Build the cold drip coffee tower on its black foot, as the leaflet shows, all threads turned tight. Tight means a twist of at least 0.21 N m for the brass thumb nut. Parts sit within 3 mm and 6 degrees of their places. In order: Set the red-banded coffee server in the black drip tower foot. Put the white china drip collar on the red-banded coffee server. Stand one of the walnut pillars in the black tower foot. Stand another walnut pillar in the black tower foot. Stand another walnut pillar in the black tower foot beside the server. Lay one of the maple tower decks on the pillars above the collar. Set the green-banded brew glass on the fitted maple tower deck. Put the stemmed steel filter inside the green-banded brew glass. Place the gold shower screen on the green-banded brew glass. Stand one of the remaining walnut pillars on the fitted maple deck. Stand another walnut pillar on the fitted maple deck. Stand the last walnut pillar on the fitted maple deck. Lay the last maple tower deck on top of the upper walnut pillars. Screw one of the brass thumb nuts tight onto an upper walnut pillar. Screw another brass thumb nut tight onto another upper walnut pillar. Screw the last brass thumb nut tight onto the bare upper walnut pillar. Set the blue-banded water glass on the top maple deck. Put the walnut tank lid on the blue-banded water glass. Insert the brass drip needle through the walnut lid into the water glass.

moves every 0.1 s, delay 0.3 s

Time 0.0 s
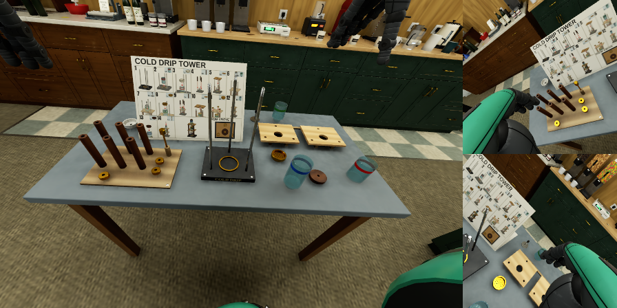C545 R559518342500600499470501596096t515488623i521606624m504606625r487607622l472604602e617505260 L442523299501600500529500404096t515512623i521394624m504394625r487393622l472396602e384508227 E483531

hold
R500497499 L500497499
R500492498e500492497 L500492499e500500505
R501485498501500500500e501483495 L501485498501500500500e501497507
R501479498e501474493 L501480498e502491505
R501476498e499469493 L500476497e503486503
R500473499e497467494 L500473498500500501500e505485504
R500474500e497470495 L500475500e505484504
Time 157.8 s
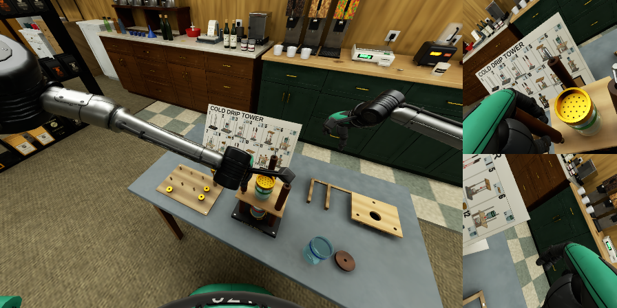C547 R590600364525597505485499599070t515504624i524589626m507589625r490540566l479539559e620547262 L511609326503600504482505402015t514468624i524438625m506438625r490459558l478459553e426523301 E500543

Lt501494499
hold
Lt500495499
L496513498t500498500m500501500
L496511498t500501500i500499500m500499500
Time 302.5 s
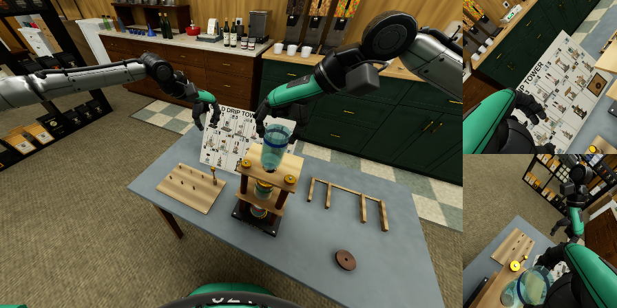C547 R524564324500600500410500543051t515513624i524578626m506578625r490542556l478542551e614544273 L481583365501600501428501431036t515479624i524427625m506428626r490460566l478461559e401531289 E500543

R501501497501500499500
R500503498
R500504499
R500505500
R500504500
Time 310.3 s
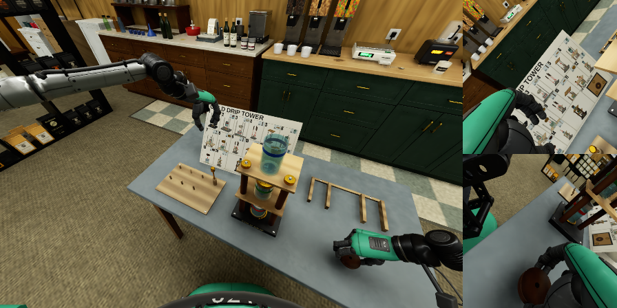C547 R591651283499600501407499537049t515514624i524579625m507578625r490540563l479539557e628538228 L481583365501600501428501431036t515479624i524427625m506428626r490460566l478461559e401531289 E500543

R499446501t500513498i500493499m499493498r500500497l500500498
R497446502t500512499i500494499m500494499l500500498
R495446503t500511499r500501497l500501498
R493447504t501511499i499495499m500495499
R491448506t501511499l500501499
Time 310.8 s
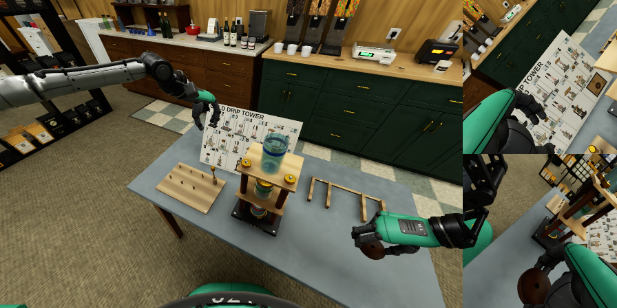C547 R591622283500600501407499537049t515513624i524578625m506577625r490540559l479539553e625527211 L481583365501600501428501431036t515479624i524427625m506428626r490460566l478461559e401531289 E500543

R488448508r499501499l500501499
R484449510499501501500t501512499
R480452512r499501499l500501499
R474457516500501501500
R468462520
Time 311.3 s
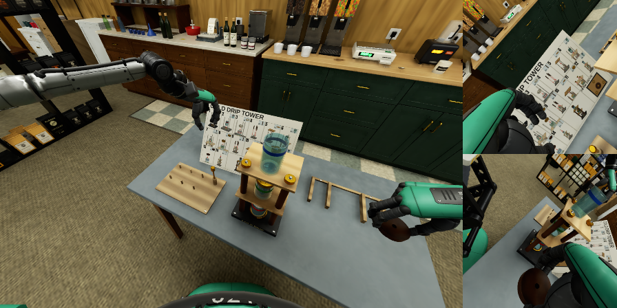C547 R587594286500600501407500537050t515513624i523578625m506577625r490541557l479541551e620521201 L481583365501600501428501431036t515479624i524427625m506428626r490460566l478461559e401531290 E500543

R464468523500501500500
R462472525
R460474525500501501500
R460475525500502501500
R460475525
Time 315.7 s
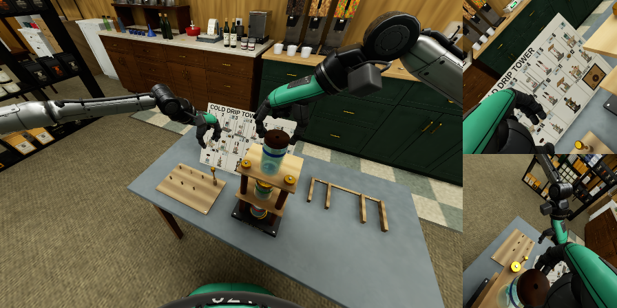C547 R524562324499600500410499543054t515511624i524580625m506579625r490541556l478541551e613546274 L481602361501600500435501424036t515479624i524427625m506428626r490460566l478461559e400536289 E500543

R541478526500512500500l500499504 L501526498500499500500
R544481527500513500500r500500502l500500503 L500514499
R542482526500513500500r500500502l500500502
R536484522500511500500r500500502
R527488517500509499500t500501500r500500502 L500499500
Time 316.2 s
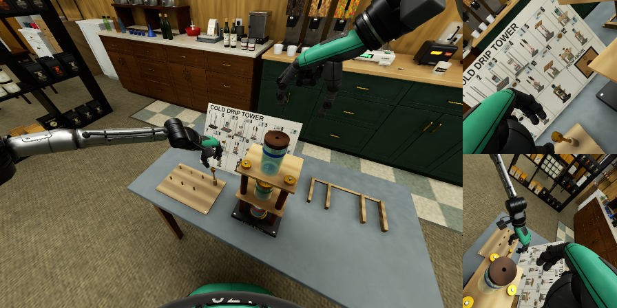C547 R538547333499600500417499556070t515504624i524589625m506589625r490540562l478540556e614541273 L482622358501600500440501420036t515479624i524427625m506428626r490460566l478461559e402545290 E500543

R515493510r500500502l501500501
Rr500500502
hold
Rl500499501
hold
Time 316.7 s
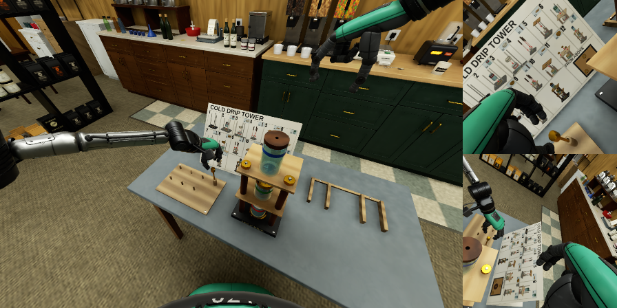C547 R555540344499600500428500570070t515504624i524589625m506589625r490540564l478540558e615538272 L482624358501600500440501420036t515479624i524427625m506428626r490460566l478461559e402546290 E500543

hold
hold
L500499501
hold
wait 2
L500509499e503502502
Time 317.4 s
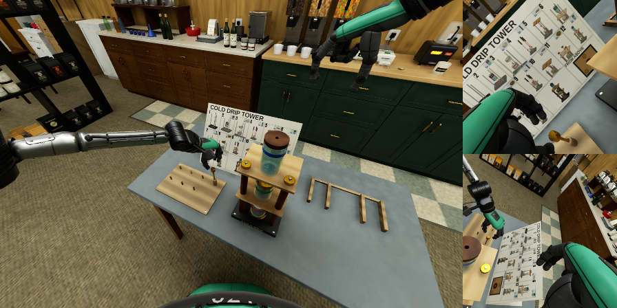C547 R555540344500600500428500569070t515504624i524589625m506589625r490540566l479539560e615538272 L482623358501600500440501420036t515479624i524427625m506428626r490460566l478461559e402546290 E500543

L500518499e504506502
L500522499e505509502
L500520500
L500512500
hold
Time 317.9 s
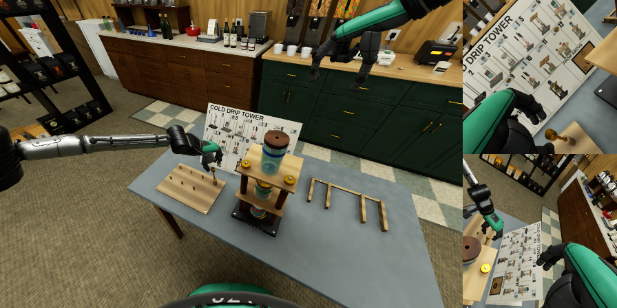C547 R555540344500600500428500569070t515504624i524589625m506589625r490540566l479539560e615538272 L482628358501600500440501420036t515479624i524427625m506428626r490460566l478461559e403547291 E500543

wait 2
L500500500t500497500i500502500m500503500
L499501500t500495500i500504500m500506500
Lt500495500i500504500
L499501500t500495500i500504500m500506500
L500501500t500496500i500504500m500506500
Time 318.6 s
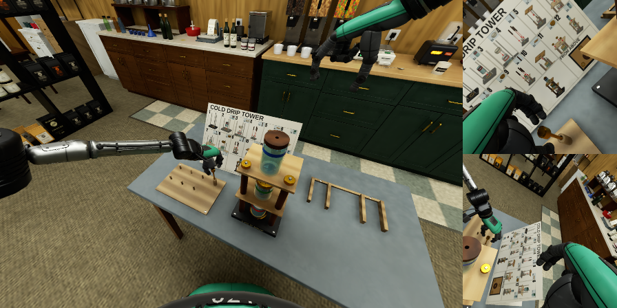C547 R555540344500600500428500569070t515504624i524589625m506589625r490540566l479539560e615538272 L482633358501600500440501420035t515478625i524428625m506428626r490460566l478461559e405549291 E500543

Lt500496500i500504500m500506500
Lt499496500i500504500m500506500
Lt499496500i500504500m500506500
Lt500495500i500504500m500506500
Lt500500499i500505500m500501499
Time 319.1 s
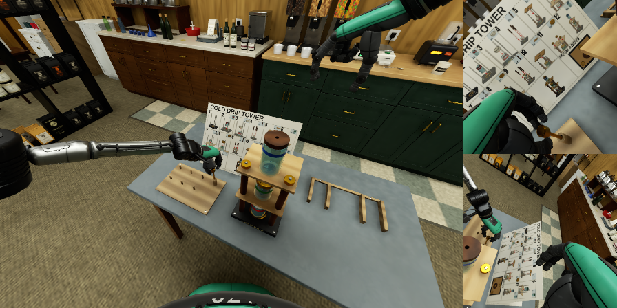C547 R555540344500600500428500569070t515504624i524589625m506589625r490540566l479539560e615538272 L482633358501600500440501420020t516471625i524434625m506438626r490460566l478461559e405550291 E500543

Li500505500
Li500505500
Li500501500
Lt500494499i499501499m500503499
L500498499t501493499r500500497l501500497
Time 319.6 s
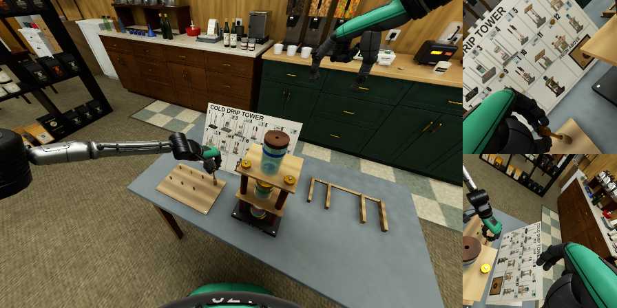C547 R555540344500600500428500569070t515504624i524589625m506589625r490540566l479539560e615538272 L482633358501600500440501420013t515469624i524441625m506442626r490460566l478461559e405550291 E500543

L500486499t501495499
L500470500i500502499r500500497
L500457500t500496499r500499498l500500498
L500448500r500499498e491475497
L500444500t500495499m500503499r500499498l500499498e491473496
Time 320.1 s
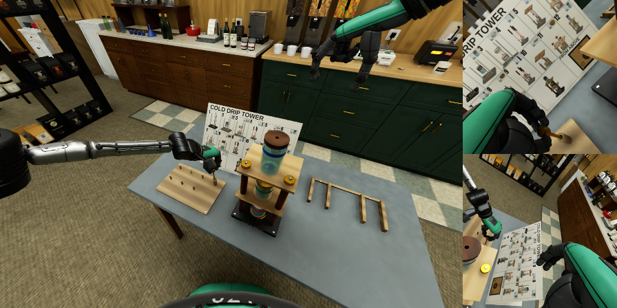C547 R555540344500600500428500569070t515504624i524589625m506589625r490540566l479539560e615538272 L482631357501600500440501420012t515468624i523441625m506442625r490460563l479461557e404549291 E500543

Re502497497 L501444499t500494499i499503500r500499498l500499498e493475496
L502444498r500499498e494477495
L504444497i499504499m500504498r500499498l500499498e498477497
L505445496499499500500t500493498r500499498
L507445495
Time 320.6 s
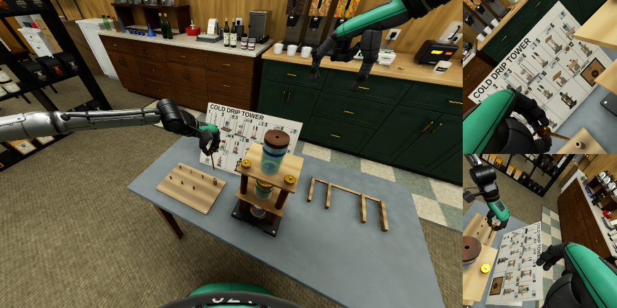C547 R555540344499600500428500569070t515504624i524589625m506589625r490540566l479539560e615537272 L482604357501600501440501420011t515468624i524441625m506443625r490459560l479460554e399536288 E500543

L510445493
L513446491e508476501
L517449488
L522452485499499501500
L528456481499498501500
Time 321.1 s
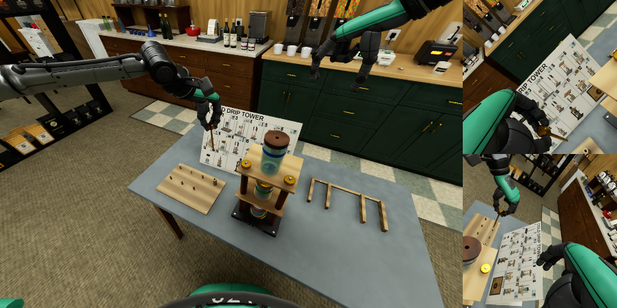C547 R555540344500600500428500569070t515504624i524589625m506589625r490540566l479539560e615537272 L485574355501600500441501419011t515468624i523442625m506443625r490458558l478459553e399525287 E500543

L532460478
L533462476499499500500e522476504
L533462476499498500500e525475503
L534462476e527475502
L534463476499499500500e529477501
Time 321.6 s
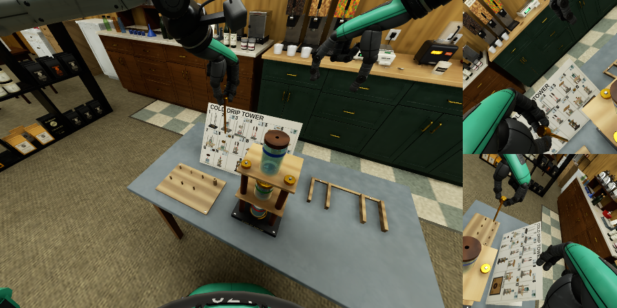C547 R555540344500600500428500569070t515504624i524589625m506589625r490540566l479539560e615537272 L498549345500600499442499418011t515468624i523442625m506443625r490458558l478459553e407513289 E500543

L534464477499499500500e530477499
L534469476499498500500
L530484479
L523503483500499500500
L513518490
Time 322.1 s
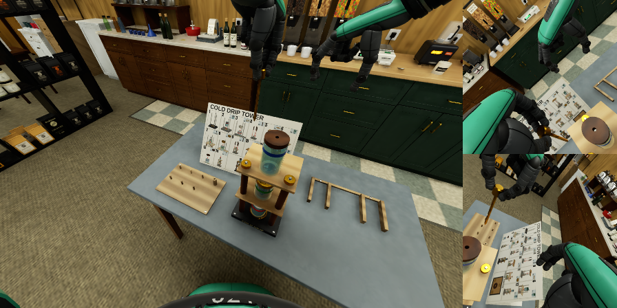C547 R555540344500600500428500569070t515504624i524589625m506589625r490540566l479539560e615537272 L516529332500600497444497417011t515468624i523442625m506443625r490458558l478459553e422500290 E500543

L505526496
L501520500
hold
hold
L500499499
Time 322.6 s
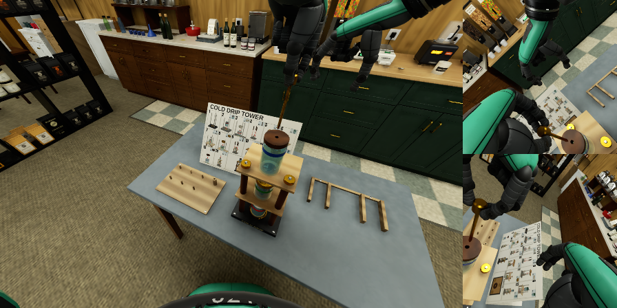C547 R555540344500600500428500569070t515504624i524589625m506589625r490540566l479539560e615537272 L527532324499600497446497416011t515468624i523442625m506443625r490458558l478459553e430497291 E500543

hold
hold
R500500500 L499500500
L499501499
L499502498
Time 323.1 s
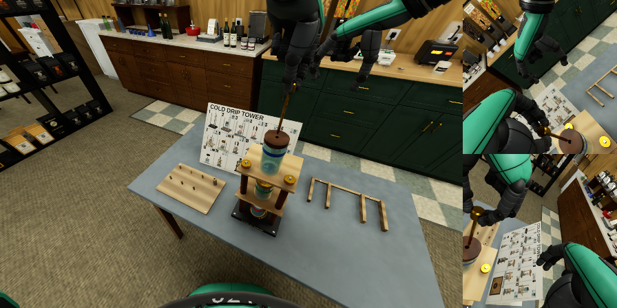C547 R555540344500600500428500569070t515504624i524589625m506589625r490540566l479539560e615537272 L527534324500600497446497416011t515468624i523442625m506443625r490458558l478459553e429498292 E500543

L500503498
L500504499
L500505499
L500505500e500498499
L500504500
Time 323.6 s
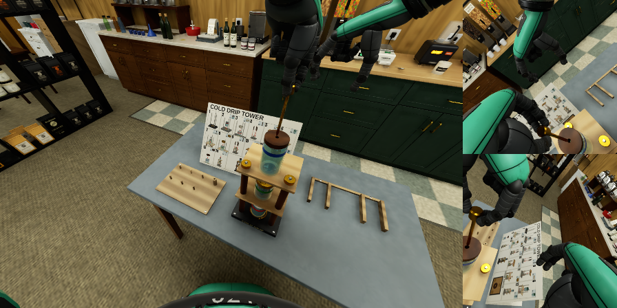C547 R555540344500600500428500569070t515504624i524589625m506589625r490540566l479539560e615537272 L527535324500600497446497416011t515468624i523442625m506443625r490458558l478459553e429499292 E500543

L500503499
hold
L500500500
hold
hold
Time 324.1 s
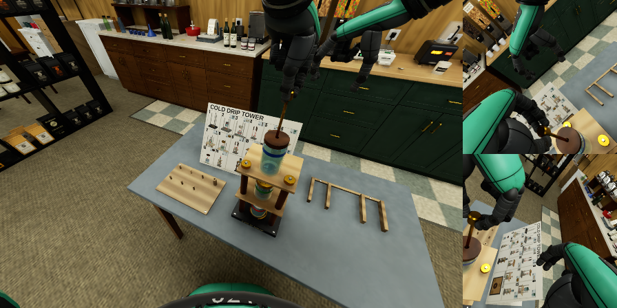C547 R555540344500600500428500569070t515504624i524589625m506589625r490540566l479539560e615537272 L527537324500600497446497416011t515468624i523442625m506443625r490458558l478459553e429499291 E500543

L500510500
L500521500
L499527500
L499528500
L500528500
L500528500e500506503
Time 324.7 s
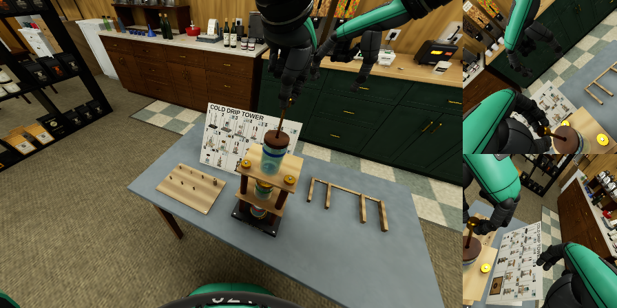C547 R555540344500600500428500569070t515504624i524589625m506589625r490540566l479539560e615537272 L527542324500600497446497416011t515468624i523442625m506443625r490458558l478459553e428500293 E500543

L499526500t499494498i500503499
L499523500
L500514500
hold
Lt500494499i500501500m500503499
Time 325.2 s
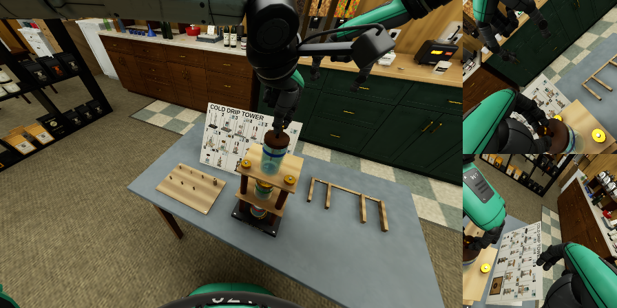C547 R555540344500600500428500569070t515504624i524589625m506589625r490540566l479539560e615537272 L527557324500600497446497416011t515468624i523442625m506443625r490458558l478459553e427505295 E500543

hold
Lt500496499
Lt500499500i500501500m500501500
L499499500t500501500i500500499m500500499
Lt500501500i500499500m500499500
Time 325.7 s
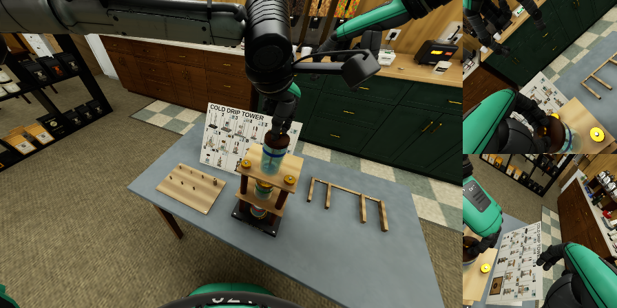C547 R555540344500600500428500569070t515504624i524589625m506589625r490540566l479539560e615537272 L527561324500600497446497416011t514468624i524442625m506443625r490458558l478459553e427506295 E500543

L500496500t500502500i500498500m500498500
L500486500t500502499i500497500m500497500
L498477500t500505500i500492500m500493500r500501501l500500501
L487472501t501505500i500491500m500491500r500500502
L473472501m500492500r500503504l501503503
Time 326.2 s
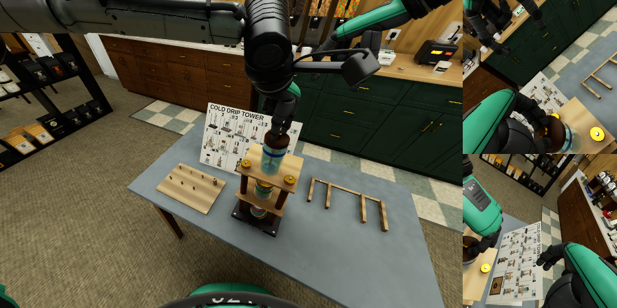C547 R555540344500600500428500569070t515504624i524589625m506589625r490540566l479539560e615537272 L527560324500600497446497416014t514470624i524441625m506441625r490458558l478459553e427506295 E500543

L460478502r500503504l501502504e465497485
L452484502r500502504l500501502e459501482
L448488502l500500502e458506480
L448488502r500500502l500500502
L449489502
